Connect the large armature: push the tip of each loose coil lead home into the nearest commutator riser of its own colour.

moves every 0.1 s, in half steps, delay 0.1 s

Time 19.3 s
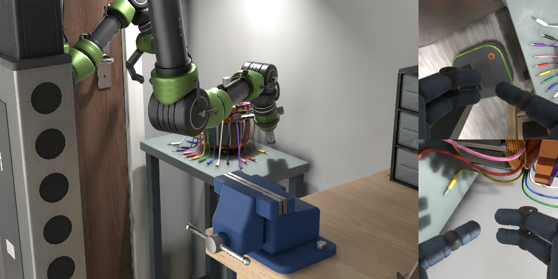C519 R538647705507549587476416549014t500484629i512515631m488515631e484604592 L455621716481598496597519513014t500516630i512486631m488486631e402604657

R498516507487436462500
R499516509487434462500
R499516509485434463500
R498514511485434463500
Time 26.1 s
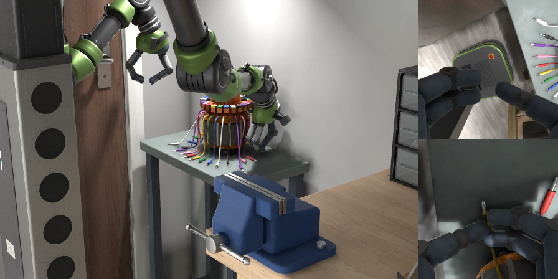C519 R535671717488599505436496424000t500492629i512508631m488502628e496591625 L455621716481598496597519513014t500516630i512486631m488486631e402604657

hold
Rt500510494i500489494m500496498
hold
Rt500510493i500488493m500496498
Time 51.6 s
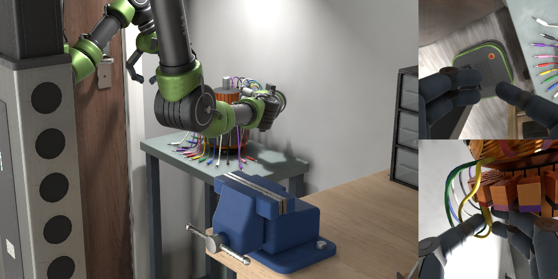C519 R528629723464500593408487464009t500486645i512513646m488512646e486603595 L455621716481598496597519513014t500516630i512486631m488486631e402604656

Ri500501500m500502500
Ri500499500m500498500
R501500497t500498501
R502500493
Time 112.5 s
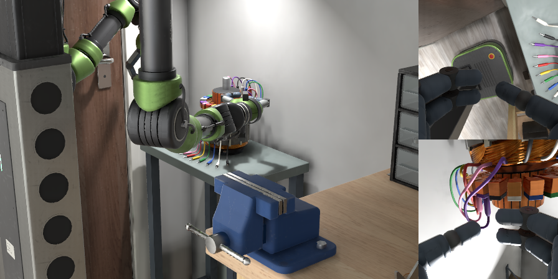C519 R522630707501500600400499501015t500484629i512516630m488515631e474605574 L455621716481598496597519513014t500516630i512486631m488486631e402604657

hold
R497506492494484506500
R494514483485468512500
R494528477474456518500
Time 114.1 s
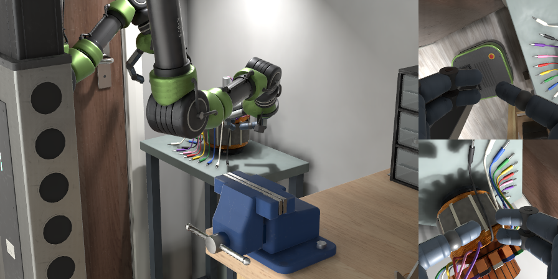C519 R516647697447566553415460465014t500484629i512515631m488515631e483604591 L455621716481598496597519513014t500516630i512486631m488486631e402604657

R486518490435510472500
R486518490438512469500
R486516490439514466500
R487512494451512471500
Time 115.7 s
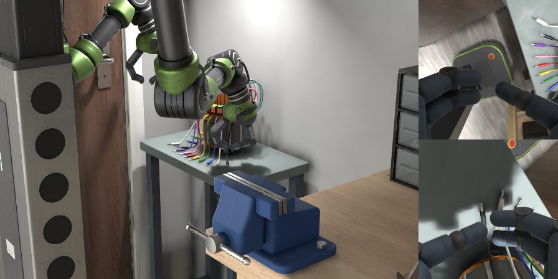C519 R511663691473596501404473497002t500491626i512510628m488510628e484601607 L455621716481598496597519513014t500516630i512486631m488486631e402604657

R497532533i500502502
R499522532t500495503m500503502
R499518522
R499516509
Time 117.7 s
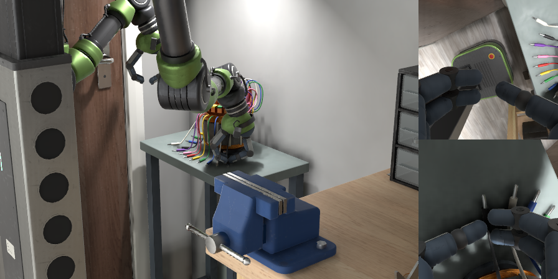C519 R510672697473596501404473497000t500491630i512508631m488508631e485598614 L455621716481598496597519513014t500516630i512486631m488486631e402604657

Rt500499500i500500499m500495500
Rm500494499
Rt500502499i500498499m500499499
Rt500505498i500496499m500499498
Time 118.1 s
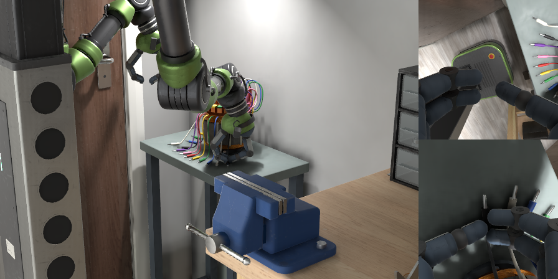C519 R510672697473596501404473497000t500490630i512508631m488504631e485598614 L455621716481598496597519513014t500516630i512486631m488486631e402604657

hold
Rm500498498
hold
Ri500496498
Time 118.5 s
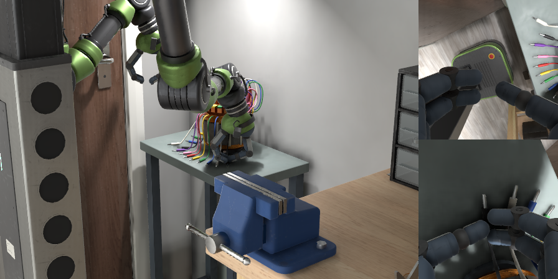C519 R510672697473596501404473497000t500493629i512508631m488505631e485598614 L455621716481598496597519513014t500516630i512486631m488486631e402604657

R499498498
R499492498
R499484498
R499476498t500503498m500497498
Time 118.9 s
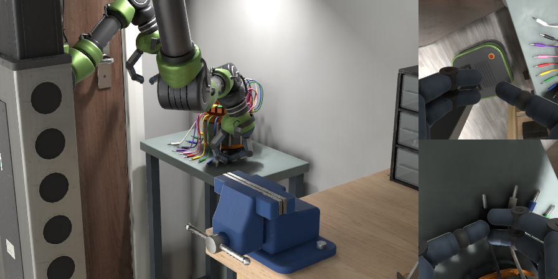C519 R510672697473596501404473497000t500492629i512508631m488505631e485598614 L455621716481598496597519513014t500516630i512486631m488486631e402604657

R499480498m500496498
Rt500504497i500495497
Rt500505497
Ri500494497m500495497
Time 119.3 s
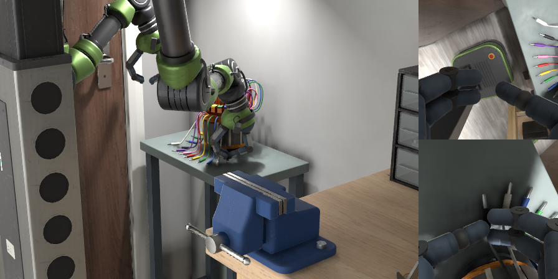C519 R510669697473596501404473497000t500492629i512508631m488505631e485598614 L455621716481598496597519513014t500516630i512486631m488486631e402604657

R499498498t500506497
R499494496504502501500t500506496i500493496
R500472481520502508500t500507496m500494497
R501444466539504514500t500507495m500494496
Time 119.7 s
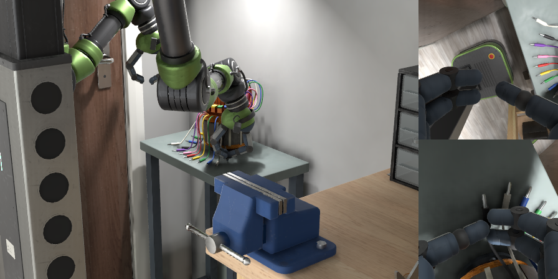C519 R510669697473596503404473497000t500492629i512508631m488505631e485598613 L455621717481598496597519513014t500516630i512486631m488486631e402604657

R495414455553510513500t500508495i500492495
R483394457558516509500m500493496
R468386471559522505500t500509494m500493495
R457390488556526503500i500491494m500492495
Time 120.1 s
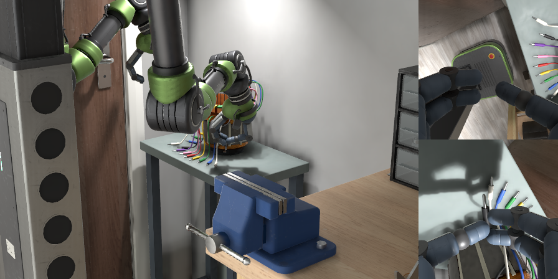C519 R509657692468591528405469494000t500493629i512508631m488505631e481604594 L455621716481598496597519513014t500516630i512486631m488486631e402604657

R456408507554530504500t500510493
R460428518553534505500i500490494
R469446526551538505500t500511493
R478454527549540506500t500511492i500489493m500491494
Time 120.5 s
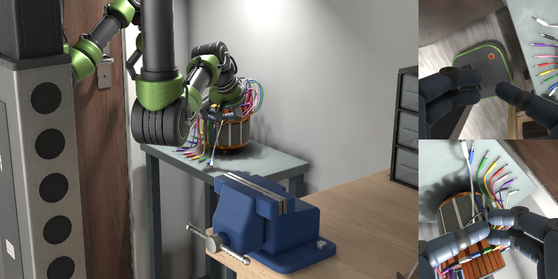C519 R502639693476573564405468502000t500493629i512508631m488504631e475605577 L455621716481598496597519513014t500516630i512486631m488486631e402604657

R488462527548542504500t500512492
R499466526547542502500m500490494
R507472525546544498500t500513491i500488492m500490493
R515472524545544495500
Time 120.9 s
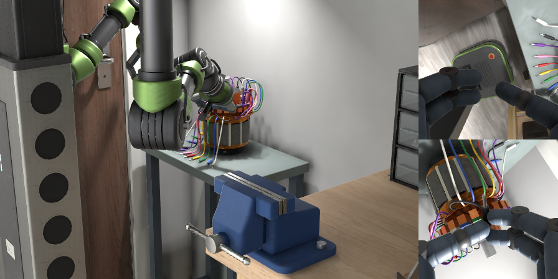C519 R501632699494552586408464516000t500493629i512508631m488504631e474605570 L455621716481598496597519513014t500516630i512486631m488486631e402604657

R523476522545542490500t500513490i500487492m500490493
R531478521545540484500t500514490m500489493
R539482520547536477500t500514489m500489492
R544484523544532469500t500515489i500486491
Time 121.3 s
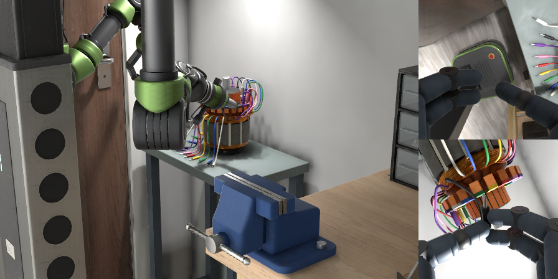C519 R506627703520527594411464529000t500493629i512508631m488504631e475605569 L455621716481598496597519513014t500516630i512486631m488486631e402604657

R545490526537520461500m500488492
R546496528526508453500t500516488i500485490m500488491
R544502529511494447500
R539506526498488446500t500516487m500487491
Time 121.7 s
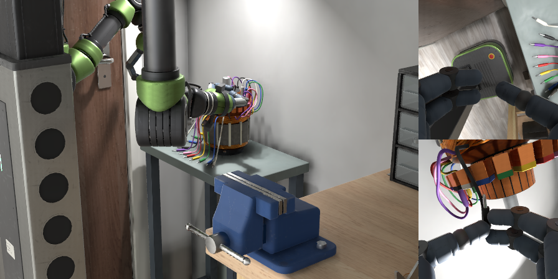C519 R514625708533501594408480533000t500493629i512508631m488504631e476605575 L455621716481598496597519513014t500516630i512486631m488486631e402604657

R525506517493488462500t500517487i500484490
R511502507495494480500
hold
hold
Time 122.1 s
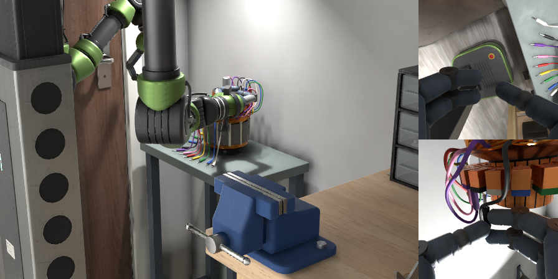C519 R518626711527498596404500527000t500493628i512508631m488503631e476605579 L455621716481598496597519513014t500516630i512486631m488486631e402604657

hold
R500500500
R500502500502500499500
R500506500
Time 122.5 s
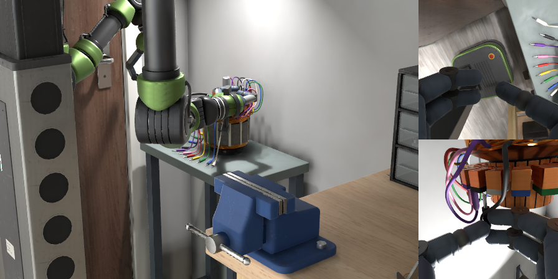C519 R518626711527498596404500527000t500493628i512508632m488503630e476605579 L455621716481598496597519513014t500516630i512486631m488486631e402604657

R499508498
R499510498
R499512498
hold
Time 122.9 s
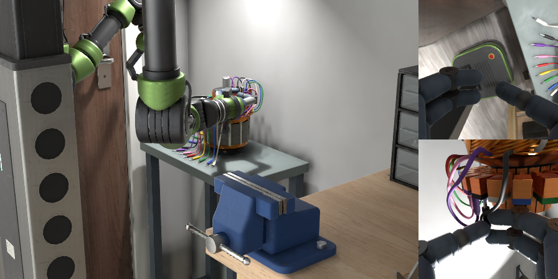C519 R519628711527497596404500527000t500493628i512508631m488503631e476605580 L455621716481598496597519513014t500516630i512486631m488486631e402604657

hold
hold
R499512498t500520483i500481487m500484488
R499518496t500522481i500480486m500483487
R499526496t500522480i500479485m500483486
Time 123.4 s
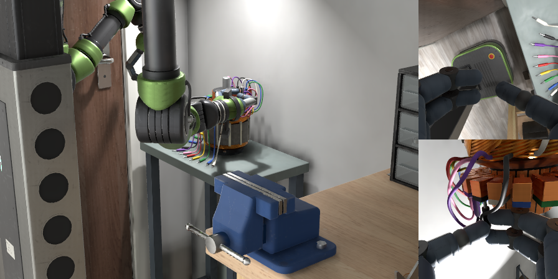C519 R519628711527496596404500527000t500493628i512508631m488503630e476605580 L455621716481598496597519513014t500516630i512486631m488486631e402604657

R499526498
hold
R499522496
hold
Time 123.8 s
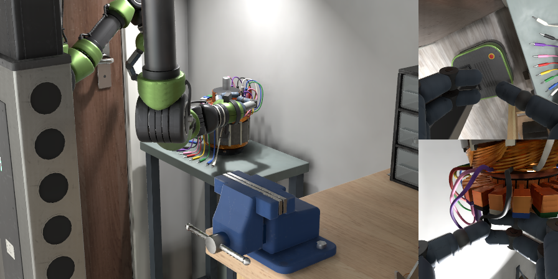C519 R519631711527496596404500527000t500493628i512508632m488503630e476605581 L455621716481598496597519513014t500516630i512486631m488486631e402604657

hold
R497506497
R497498497m500483487
Rt500516487i500485489m500489491
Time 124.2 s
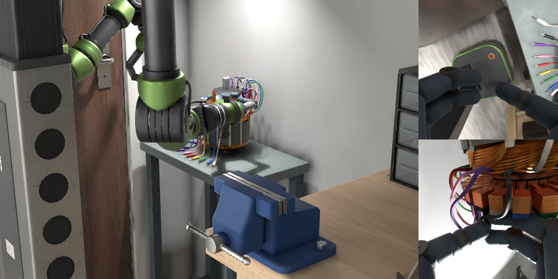C519 R519631711527496596404500527000t500493628i512508632m488503630e476605581 L455621716481598496597519513014t500516630i512486631m488486631e402604657

Rt500502496i500497495m500502497
Rt500492500i500506498m500511500
R498498494t500490502i500507499m500511500
R498498494i500508500m500510501
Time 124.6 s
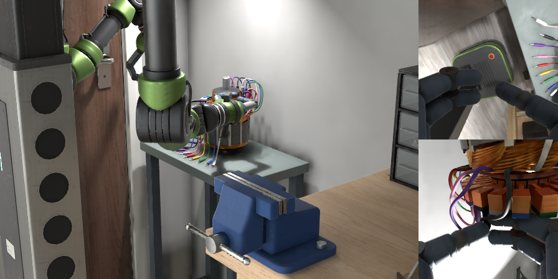C519 R519631711527497596404500527002t500490627i512510629m488509629e476605581 L455621716481598496597519513014t500516630i512486631m488486631e402604657

Rt500496502i500507501m500504501
Ri500505501
hold
R497500491
R493500481
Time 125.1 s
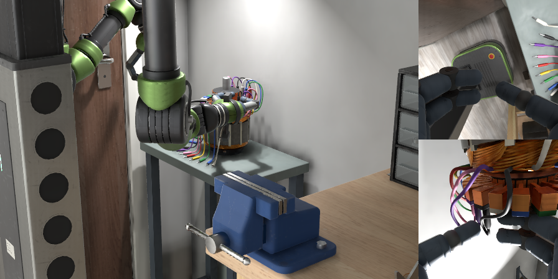C519 R519631711527497596404500527016t500483630i512517630m488515631e476605580 L455621716481598496597519513014t500516630i512486631m488486631e402604657

R490496465i500500501
R488492460
R491490467i500499500
Ri500498500
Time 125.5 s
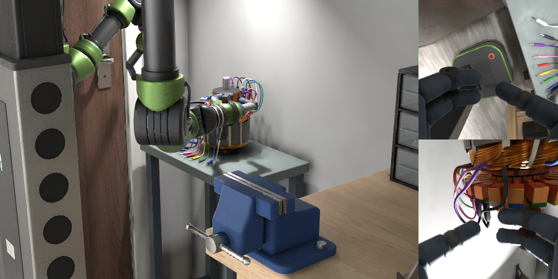C519 R517630706527497596404500527016t500483630i512518631m488515631e475605576 L455621716481598496597519513014t500516630i512486631m488486631e402604657

Ri500498499
Ri500498499
R499500498
Ri500499500
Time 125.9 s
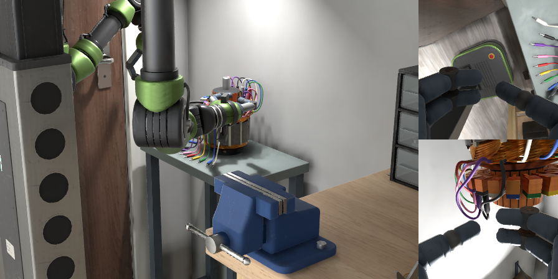C519 R517630704527497596404500527015t500483630i512516631m488515631e475605574 L455621716481598496597519513014t500516630i512486631m488486631e402604657

hold
hold
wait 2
R490518484479504505500
R481534471456508513500
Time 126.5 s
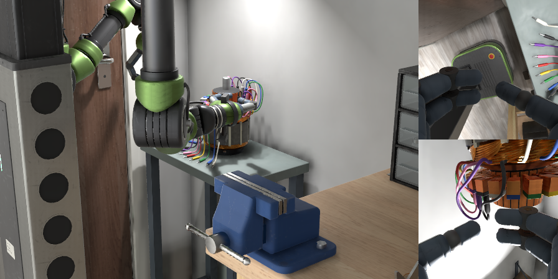C519 R517630704527497596404500527015t500483630i512515631m488515631e475605574 L455621716481598496597519513014t500516630i512486631m488486631e402604657

R475548464438508518500
R475550471435506519500
R477552478435502519500
R480550486433500521500
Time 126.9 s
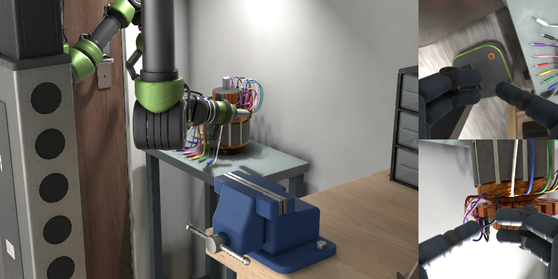C519 R513639699530532590405501532015t500483630i512515631m488515631e475605570 L455621716481598496597519513014t500516630i512486631m488486631e402604657

R483550489434498523500
R483548489435494525500
R484548491435492527500
R486546490436488529500
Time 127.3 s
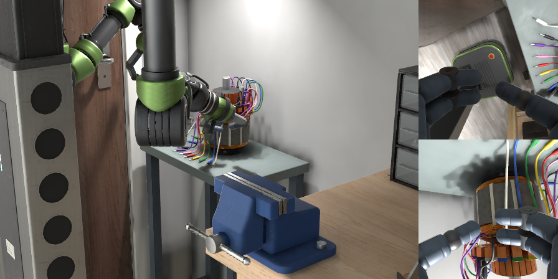C519 R510648696522567571405499530015t500483630i512515631m488515631e476605575 L455621716481598496597519513014t500516630i512486631m488486631e402604657

R487544492439486530500
R488542491439484532500
R489542493442482533500
R491540493442480535500
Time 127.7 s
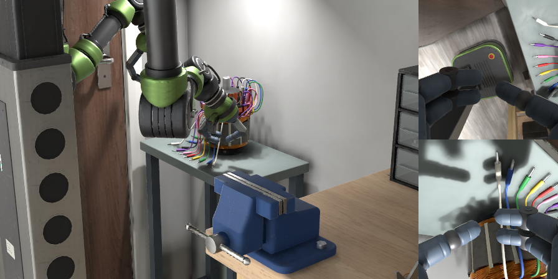C519 R508657695502591542403491524015t500483630i512515631m488515631e477605588 L455621716481598496597519513014t500516630i512486631m488486631e402604657

R491540493445478536500
R490536491449478537500
R493524492464484525500
hold
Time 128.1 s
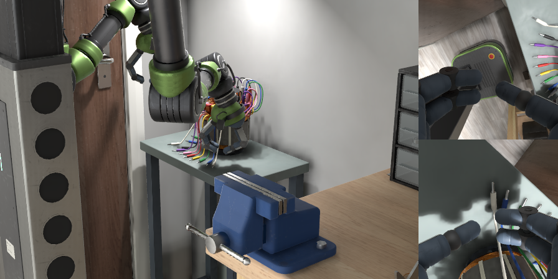C519 R505664693478597511404476517015t500483630i512515631m488515631e481602604 L455621716481598496597519513014t500516630i512486631m488486631e402604657

R499502496
hold
hold
hold
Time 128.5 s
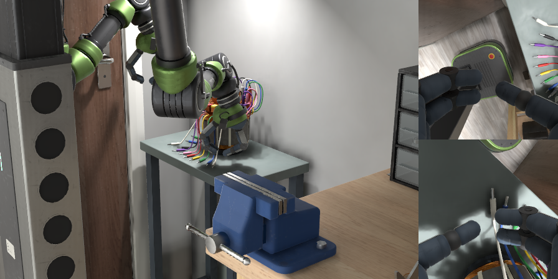C519 R505665692475597506405474516015t500483630i512515631m488515631e483601608 L455621716481598496597519513014t500516630i512486631m488486631e402604657

hold
hold
R500498500
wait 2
R496504499515500505500t500503498i500498499m500499499
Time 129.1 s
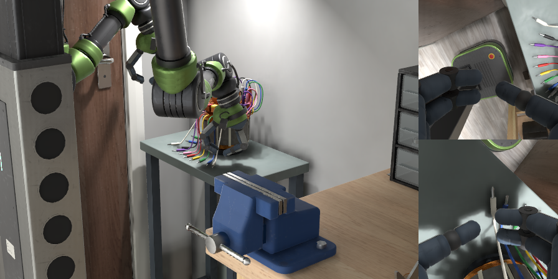C519 R505665693475597506405474516015t500483630i512515631m488515631e483600608 L455621716481598496597519513014t500516630i512486631m488486631e402604657

R491510499526500508500t500508495i500494497m500494497
R489514498538500510500t500504498i500498499m500497499
R489512498540500511500t500508495i500494497m500493497
R487512498540500511500t500499502i500500501m500500501
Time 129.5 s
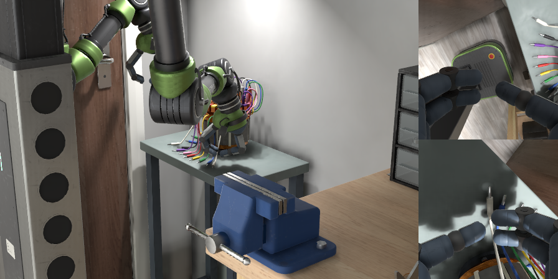C519 R504667693471594520406468512005t500489627i512512629m488511629e482602602 L455621716481598496597519513014t500516630i512486631m488486631e402604657

R487514500538500510500t500504499i500496499m500496499
R491518499528500507500t500495504i500503502m500503502
R496522499m500503502
R497520499i500503502
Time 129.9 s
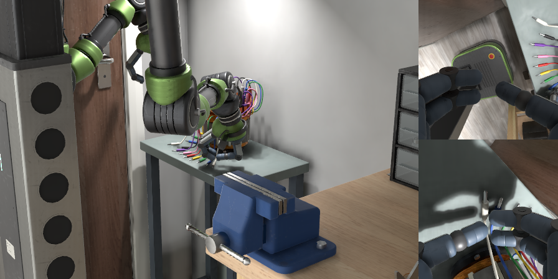C519 R502669694466586538408461505003t500489628i512510629m488510629e480604592 L455621716481598496597519513014t500516630i512486631m488486631e402604657

R499516498
hold
hold
hold
Rt500504501i500495500m500495500
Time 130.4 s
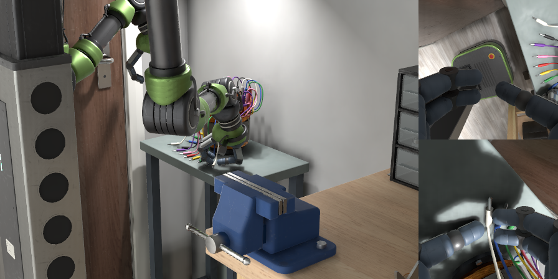C519 R502672694466585539408461504008t500487629i512512631m488512630e480605591 L455621716481598496597519513014t500516630i512486631m488486631e402604657

hold
Rt500504501i500495500m500495500
Rt500505500i500501500m500495500
Rt500503497i500497498m500498498
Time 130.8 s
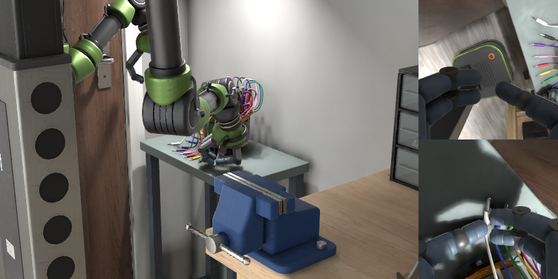C519 R502672694466586539408461504000t500491630i512509631m488507631e480605591 L455621716481598496597519513014t500516630i512486631m488486631e402604657

hold
R502500499t500502499i500494499m500498499
R508498499i500495499
R514498497t500503499i500494498m500498500
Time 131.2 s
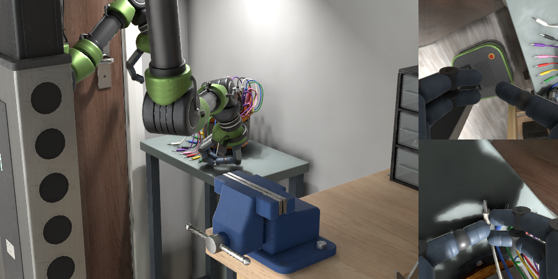C519 R502672694466586539408461504000t500493628i512509630m488505629e480605591 L455621716481598496597519513014t500516630i512486631m488486631e402604657

R518498498t500504498m500498499
R518498498t500505497i500493497
R516498498i500493496m500498499
R515498499t500506497i500492496m500498499
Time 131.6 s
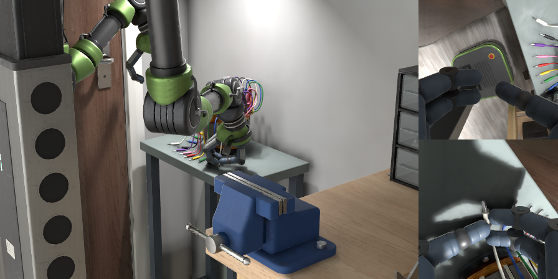C519 R505672694466586539408461504000t500493629i512509631m488504629e480604592 L455621716481598496597519513014t500516630i512486631m488486631e402604657

Rt500506496m500497498
Rt500503498i500496498m500499499
Rt500500499i500499500m500501500
Rt500498500i500502500m500502501
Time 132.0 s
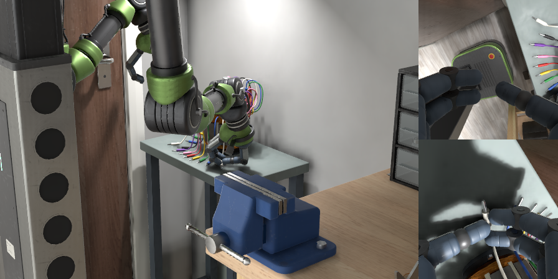C519 R507672694466586539408461504000t500493629i512509631m488503629e481604592 L455621716481598496597519513014t500516630i512486631m488486631e402604657

Rt500497500i500503500m500504500
Rt500495500i500505500m500505500
Rt500493500i500506500m500509500
Rm500508501
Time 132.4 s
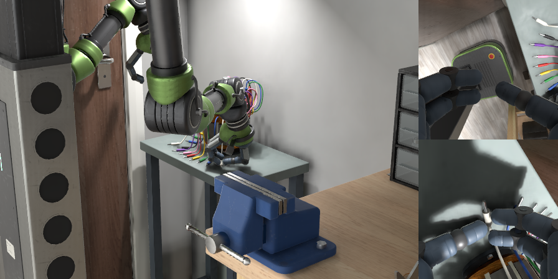C519 R507672694466586539408461504003t500489629i512512631m488508629e481604592 L455621716481598496597519513014t500516630i512486631m488486631e402604657

Rt500496501i500502500
Rt500497501m500503501
Rt500497501
R499492498m500501501
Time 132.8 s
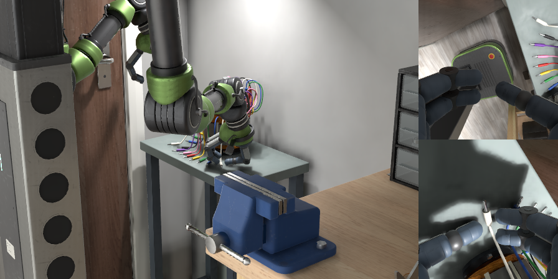C519 R507672694466586539408461504012t500486629i512515631m488514630e481604592 L455621716481598496597519513014t500516630i512486631m488486631e402604657

R499480498
R499472498492502496500t500498501
R497474499480504490500t500500501
R496478499469504484500t500501500
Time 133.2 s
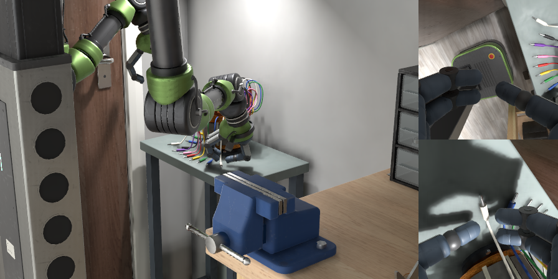C519 R507669693467587537408462506015t500483630i512515631m488515631e480604592 L455621716481598496597519513014t500516630i512486631m488486631e402604657

R496484499461504480500
R496486501458504479500
R496486501456506477500
R496488499464504481500
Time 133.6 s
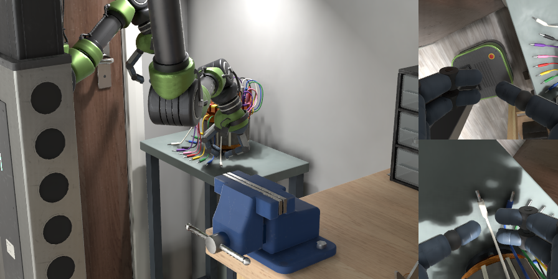C519 R506666693478596517404476515014t500484630i512515631m488515631e481603601 L455621716481598496597519513014t500516630i512486631m488486631e402604657

hold
R499496498
hold
hold
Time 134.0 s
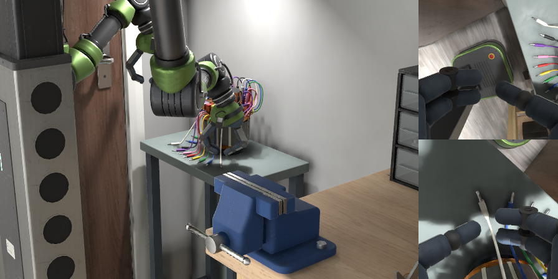C519 R506665693485599505403484519014t500484630i512515631m488515631e482600609 L455621717481598496597519513014t500516630i512486631m488486631e402604657

hold
R500508500501490502500t500502499i500498499m500499500
R499516503501478504500t500507496i500494497m500495498
R499522504502468506500t500503499i500497499m500498499
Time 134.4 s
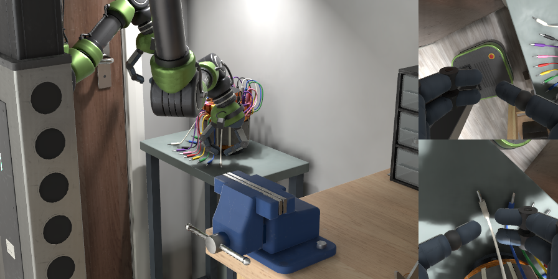C519 R506665693484599505403484518013t500484629i512515631m488515631e482600609 L455621716481598496597519513014t500516630i512486631m488486631e402604657

R499524504502468506500t500507496i500494497m500494497
R501524502501476504500t500498502i500501501m500500501
R500526500
R499520498
